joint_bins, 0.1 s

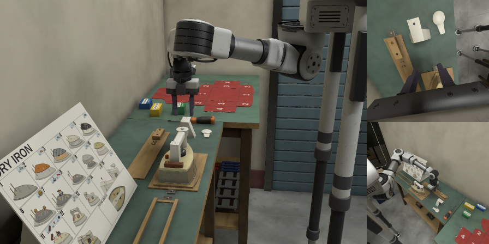R joints -43 106 98 125 81 74 10, 613 -127 930, 0 -1 -100, -100 0 0, 47. Torso joints 668. Base. Camera 361 1178 1399, 18 -92 -36, -98 -18 -3

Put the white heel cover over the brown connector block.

142 126 130 120 129 128 122 108 128 128 128 128
